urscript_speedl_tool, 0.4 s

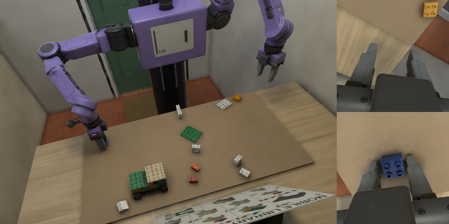R -365 720 550, 0 100 0, 23 0 -97, 43. L 367 578 746, 0 100 0, -56 0 83, 48. Base. Camera 754, -7 71 70, 100 10 0

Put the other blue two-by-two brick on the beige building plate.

speedl(in_tool([0.000, -0.002, 0.008, 0.00, 0.00, -0.01]), a=5) # right
rq_move(139) # right
speedl(in_tool([0.000, 0.000, 0.000, 0.00, 0.00, 0.00]), a=5) # left
rq_move(123) # left
set_base([0.000, 0.000, 0.000])
